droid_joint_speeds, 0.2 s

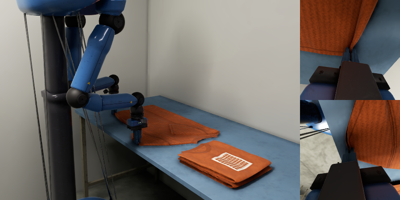R joints -3 -35 121 0 -85 -87, 218 -209 818, 1 0 -100, 100 -1 1, 3. L joints 16 -12 105 0 -94 -107, 352 295 815, 0 0 -100, -100 1 0, 8. Torso joints 754. Base. Camera -573 -1451 1435, 55 79 -26, 82 -57 1

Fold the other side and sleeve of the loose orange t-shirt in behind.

[-0.02, -0.09, 0.27, -0.02, -0.03, 0.03, 0.98, -0.01, 0.00, 0.07, 0.00, -0.07, 0.01, 0.91, 0.001, 0.000, 0.000, 0.00]
